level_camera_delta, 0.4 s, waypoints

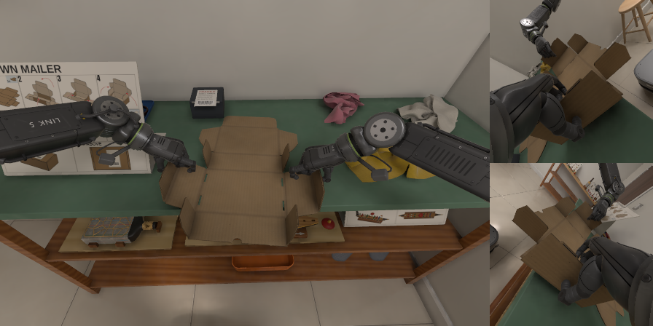R 155 426 357, -12 99 9, -99 -13 6, 30, tips 12 11 91, 13 69 91, 5 37 62, -8 34 55, -18 32 49. L -167 425 382, 13 99 7, -99 12 9, 29, tips 13 -11 90, 13 -69 91, 5 -36 62, -8 -34 55, -18 -33 50. Base. Head -2 45. Camera 488, 0 71 70, 100 0 0

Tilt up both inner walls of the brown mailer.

R529467498502500517499t500501500m500500501r500499500l501500501 L471467503499501483499t500501500i500500500m500499499r500500500l500500501 B500500500 E500500
